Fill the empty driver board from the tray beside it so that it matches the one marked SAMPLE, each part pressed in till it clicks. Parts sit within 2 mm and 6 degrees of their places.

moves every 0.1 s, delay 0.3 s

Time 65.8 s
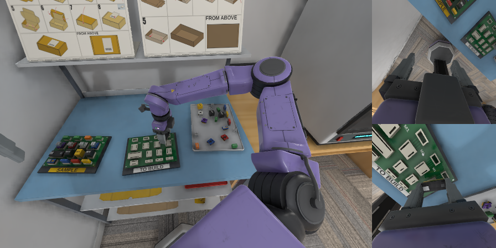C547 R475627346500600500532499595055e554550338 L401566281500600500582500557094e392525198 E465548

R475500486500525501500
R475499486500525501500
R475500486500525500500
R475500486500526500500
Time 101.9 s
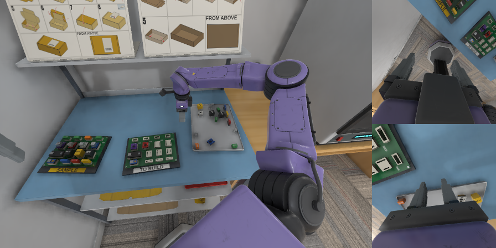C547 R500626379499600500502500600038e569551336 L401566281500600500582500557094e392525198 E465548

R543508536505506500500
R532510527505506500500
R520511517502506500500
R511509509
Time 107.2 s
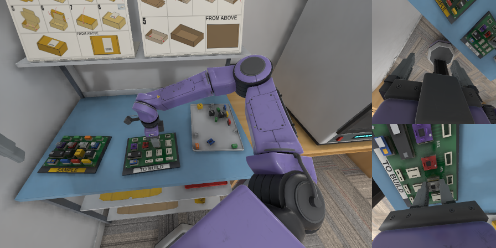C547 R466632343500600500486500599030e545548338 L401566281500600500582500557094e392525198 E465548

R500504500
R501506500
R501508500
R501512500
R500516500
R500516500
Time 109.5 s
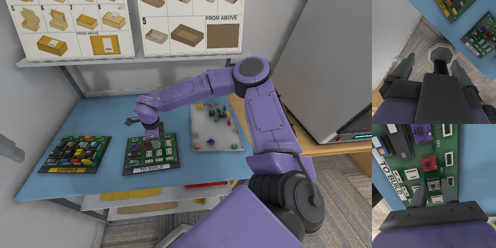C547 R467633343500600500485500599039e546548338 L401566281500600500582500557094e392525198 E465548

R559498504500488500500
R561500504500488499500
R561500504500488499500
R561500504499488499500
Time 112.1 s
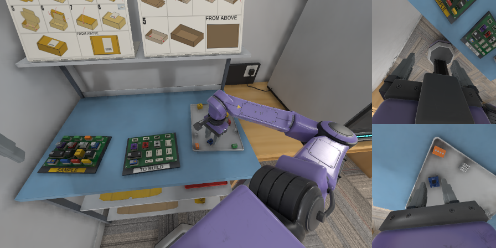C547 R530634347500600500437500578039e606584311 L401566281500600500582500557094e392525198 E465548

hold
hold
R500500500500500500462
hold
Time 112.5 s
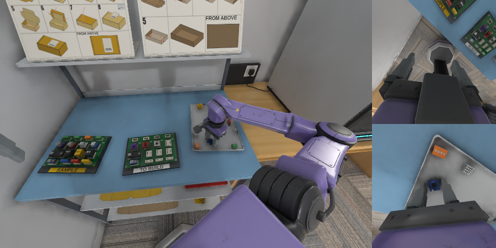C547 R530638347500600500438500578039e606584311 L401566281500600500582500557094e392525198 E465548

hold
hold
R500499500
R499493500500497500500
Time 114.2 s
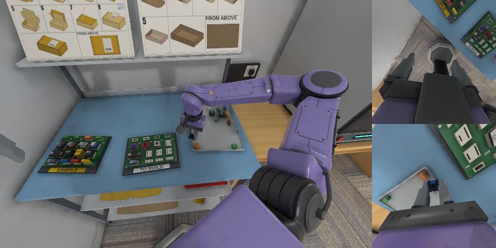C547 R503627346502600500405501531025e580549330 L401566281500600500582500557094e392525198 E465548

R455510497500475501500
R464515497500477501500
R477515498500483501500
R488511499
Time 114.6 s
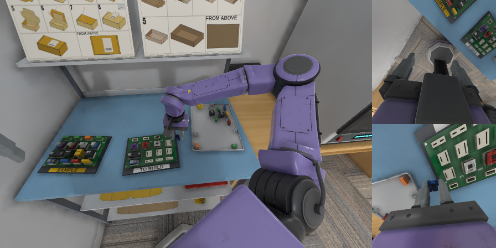C547 R487628345501600500400501504025e563545335 L401566281500600500582500557094e392525198 E465548

R496506500
hold
hold
hold
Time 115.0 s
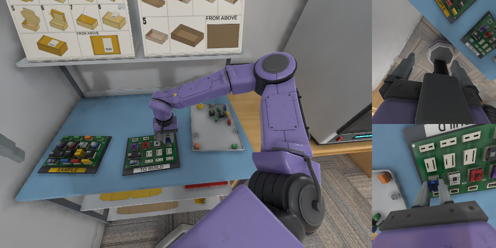C547 R479632345500600500401500485025e557546337 L401566281500600500582500557094e392525198 E465548

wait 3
R500502500
R500504501499500499500
R500506501
R500507501
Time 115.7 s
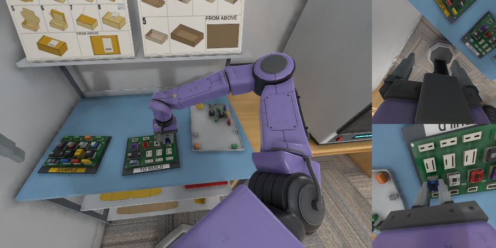C547 R479632345500600501401500485025e557546337 L401566281500600500582500557094e392525198 E465548

R501511500
R500516499
R500516499
R500513500
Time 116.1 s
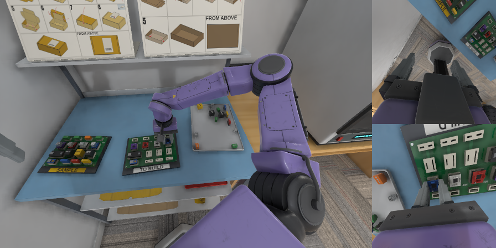C547 R479634345501600500401501485025e556547338 L401566281500600500582500557094e392525199 E465548

R500505500
R500500500
R500499500
hold
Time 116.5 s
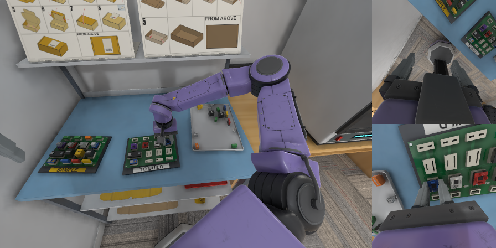C547 R479635346500600500401500486025e556548338 L400566281500600500582500557094e391525199 E465548

hold
hold
R500499500500500500510
R500499500500500500509
hold
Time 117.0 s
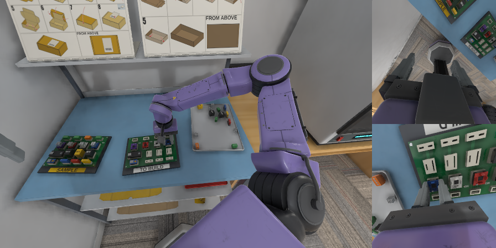C547 R479635345501600500401501486025e556548337 L401566281500600500582500557094e392525198 E465548

hold
R500496500
R500490500
R502481500500501500500
R505472499500503500500
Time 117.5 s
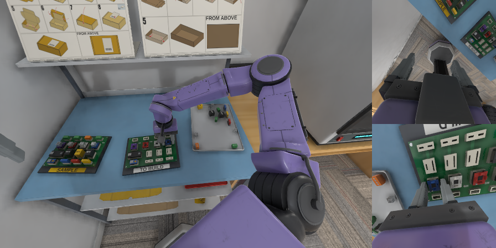C547 R479635345501600500401501486034e556547337 L401566281500600500582500557094e392525198 E465548

R514473499500508500492
R527481498500514500500
R539492498500520500500
R546498498500524500500
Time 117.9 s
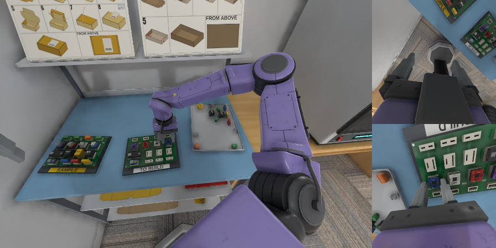C547 R481628345500600500401500488026e559545336 L401567281500600500582500557094e392525198 E465548

R548500498500526500500
R548501497500527499500
R547501497500527499500
R548501497500527499500
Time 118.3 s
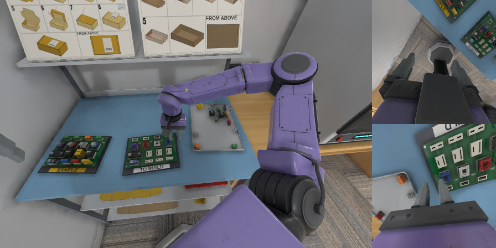C547 R492625344500600500400500508026e574546332 L401566281500600500582500557094e392525198 E465548

R548501497500526499500
R549501497499526499500
R548502497499526499500
R547502497500526500500e541578467
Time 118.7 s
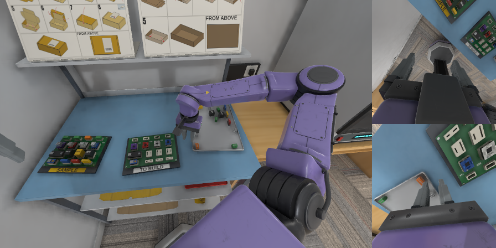C547 R509626343500600500409500541026e590554326 L401567281500600500582500557094e392525198 E465548

R546502496500526499500
R548502497500527499500
R549501497500527499500
R550501497500527499500
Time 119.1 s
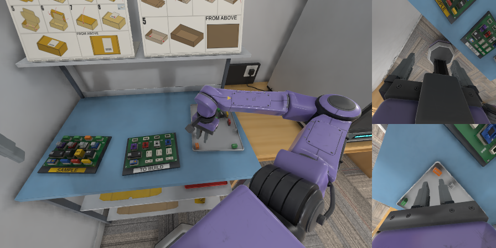C547 R522626343499600500421499561026e604577316 L401566281500600500582500557094e392525198 E465548

R550502497500527498500
R550503497499527498500
R548505497499527498500
R546508497499527498500
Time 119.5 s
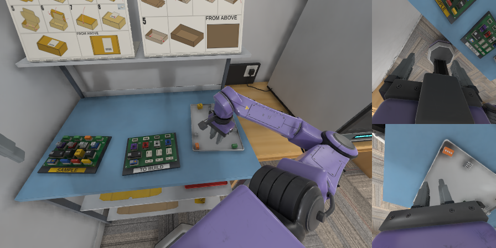C547 R537626342498600500442499582026e610594301 L401566281500600500582500557094e392525198 E465548

R538511498500527498500
R526512499500527499500
R514510500500522499500
R506506500500514499500
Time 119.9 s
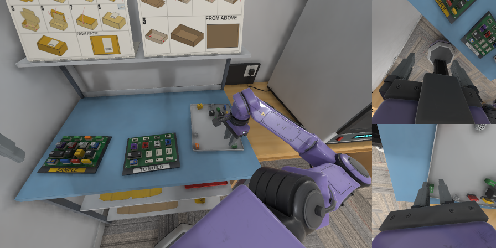C547 R552628340499600499469500595026e613599287 L401566281500600500582500557094e392525198 E465548

hold
hold
hold
hold
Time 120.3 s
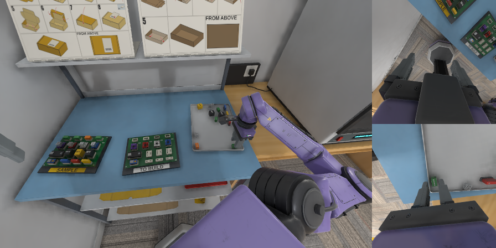C547 R557631340499600500491500600026e613602283 L401566281500600500582500557094e392525198 E465548

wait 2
R500506500
R500511500500501500500
R500516500
R500516500
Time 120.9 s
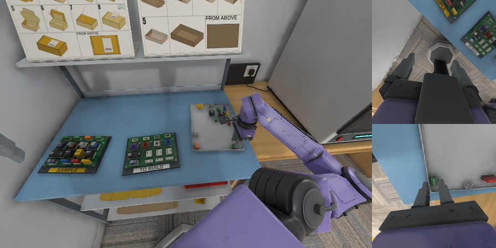C547 R557631340500600500491500600026e613602283 L401566281500600500582500557094e392525198 E465548

R500513500
R500510500
hold
hold
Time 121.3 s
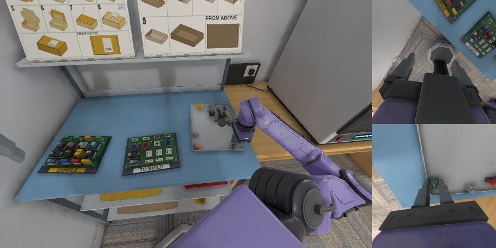C547 R557636340500600500492500600026e612604282 L401566281500600500582500557094e392525198 E465548

hold
R500500500500500500474
hold
hold
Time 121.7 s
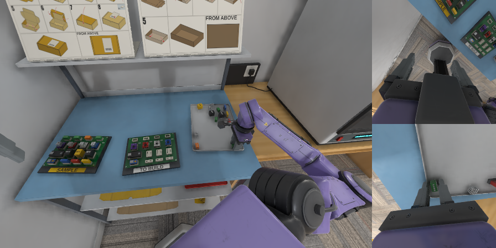C547 R557637340500600500492500600026e612604281 L401566281500600500582500557094e392525198 E465548

hold
R500499500
R500493500
R498485500e500498506
R489476501500499500500
R476471502
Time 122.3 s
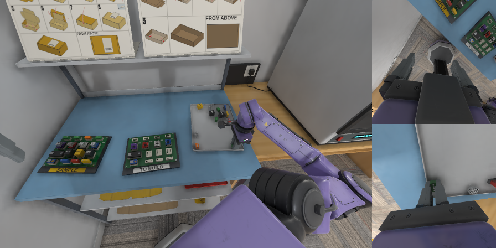C547 R557637340500600500492500600013e612604281 L401566281500600500582500557094e392525198 E465548

R457474503
R441481504500499500500
R430489505500498500500e480470569
R427494506e478448570
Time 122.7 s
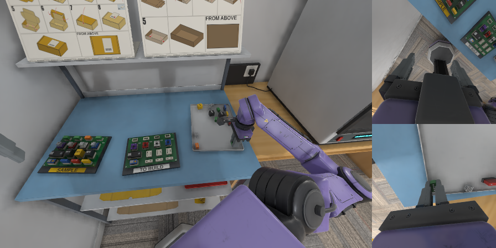C547 R553630341500600500492500600013e611601290 L401566281500600500582500557094e392525198 E465548

R434497505e477419562
R445499504e475395547
R452499504
R447500504
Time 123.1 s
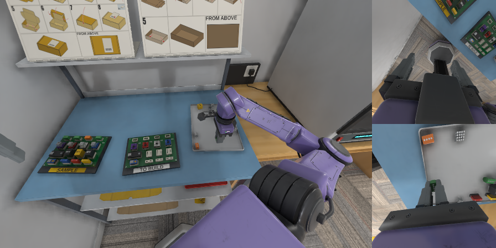C547 R531627342502600500489500599013e604586313 L401567281500600500582500557094e392525198 E465548

R435500504
R425501504500499503500
R420501504
R420501503
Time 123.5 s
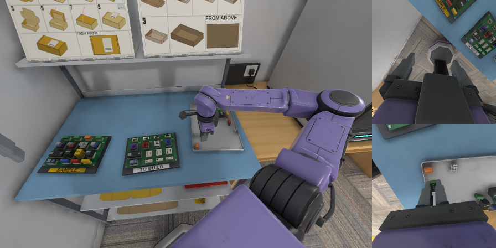C547 R515626345502600500490500599013e591552324 L401566281500600500582500557094e392525199 E465548

R421500503499499502500
R421500504499498502500
R421501504
R421501505
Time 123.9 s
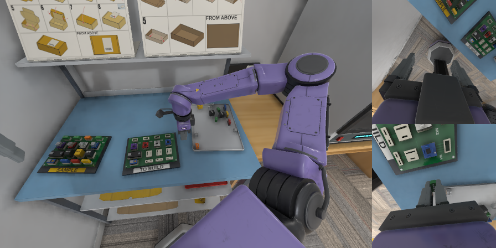C547 R492626346502600501489499599013e566542333 L401566281500600500582500557094e392525198 E465548

R422501504500499502500
R424502504
R427504504
R438509504500499501500
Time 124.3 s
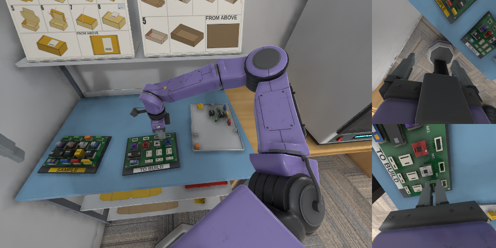C547 R467626348502600500488501599013e541543336 L401566281500600500582500557094e392525198 E465548

R452514503
R469515502501499501500
R484513501501499502500
hold
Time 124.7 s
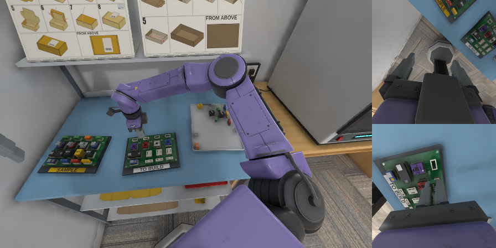C547 R444628350501600499487501599013e521548333 L401566281500600500582500557094e392525198 E465548

hold
R500501501
hold
hold
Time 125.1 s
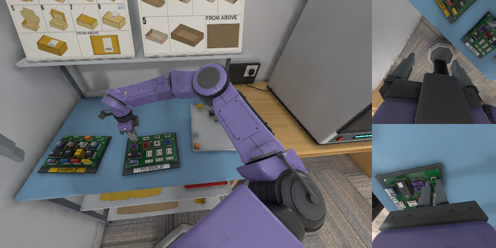C547 R439632350500600500486500599013e518551333 L401566281500600500582500557094e392525198 E465548

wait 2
R500501500
R500503499500500499500
R500505499
R500507499
R500512500
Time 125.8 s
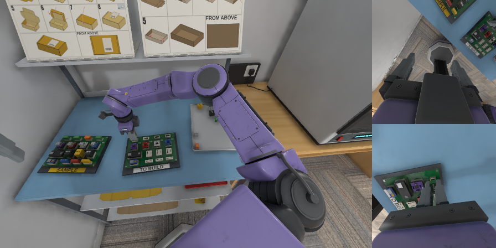C547 R439632350500600500486500599013e518551333 L401566281500600500582500557094e392525198 E465548

R500516500
R500515500
hold
R500505500
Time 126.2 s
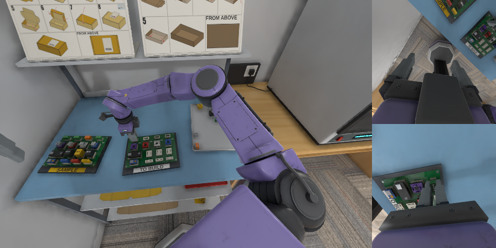C547 R439634350501600500486500599013e517553333 L401566281500600500582500557094e392525198 E465548

R500499500
R500498500
hold
hold
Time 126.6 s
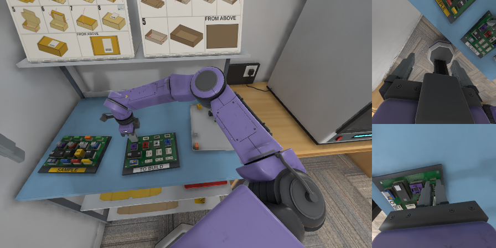C547 R439635350500600500486500599013e517553334 L400566281500600500582500557094e392525199 E465548

hold
hold
R500498500500500500510
R500498500500500500509
R500499500
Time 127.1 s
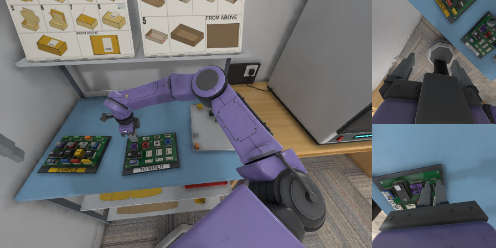C547 R440635350500600500486500599013e517553333 L401566281500600500582500557094e392525198 E465548

hold
R500499500
R500493500
R501486500
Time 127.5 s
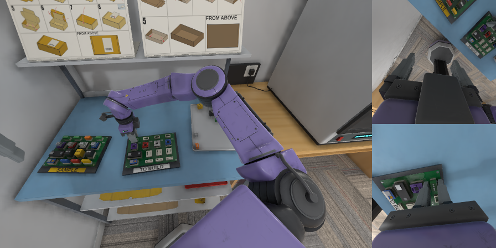C547 R439634350500600500486500599022e517553333 L401566281500600500582500557094e392525198 E465548

R507479503500503500500
R516477507500507500504
R533482517500512500500
R550490525500517500500
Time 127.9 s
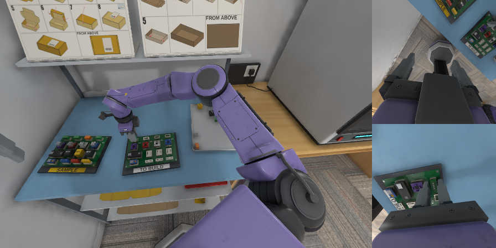C547 R440631350500600500486500599022e518551333 L401566281500600500582500557094e392525198 E465548

R563496532500520500500
R568499534499522500500
R570501534499522499500
R569501534499523499500e555496503
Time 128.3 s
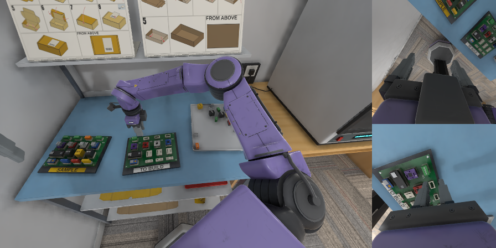C547 R453626356500600500502500600026e531547336 L401566281500600500582500557094e392525198 E465548

R569501534500523499500
R570501535500523499500
R570501535500522499500
R570501534500522499500
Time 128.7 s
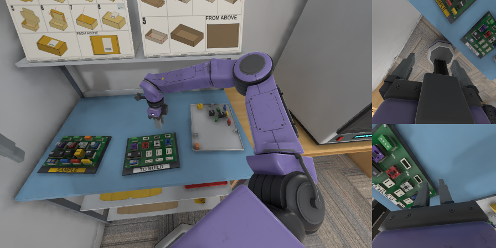C547 R475626367500600500527500596026e549546337 L401566281500600500582500557094e392525198 E465548

R570501535500522499500
R570501535500522499500
R570502535500523499500
R570501535500523500500
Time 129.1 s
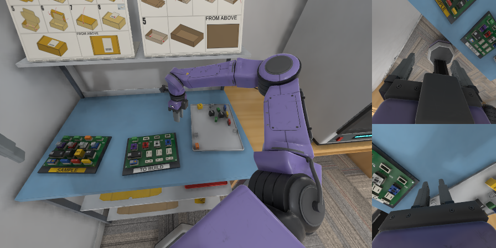C547 R497627378500600500549500587026e565547336 L401567281500600500582500557094e392525198 E465548

R570501535501523500500
R570501535503522500500
R569502534506522500500
R566503533509522501500
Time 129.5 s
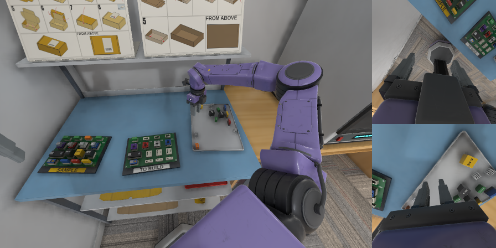C547 R519627389499600500569501572026e577551332 L401567281500600500582500557094e392525198 E465548

R558505528509523501500
R548507523507523501500
R532508516503523501500
R520509511500521501500
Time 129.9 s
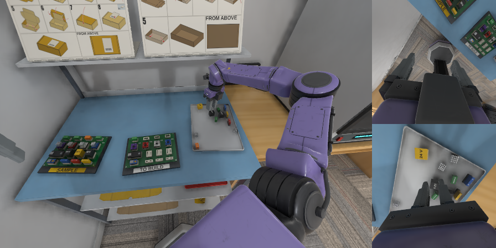C547 R540628399498600507585498553026e588556328 L401567281500600500582500557094e392525198 E465548

R509506505499515501500
hold
hold
hold
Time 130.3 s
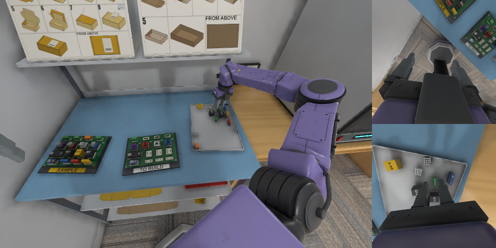C547 R548631403499600509595498532026e590559327 L401567281500600500582500557094e392525198 E465548

R500500500
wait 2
R500506500496501499500
R500512499492501499500
R499517499491501499500
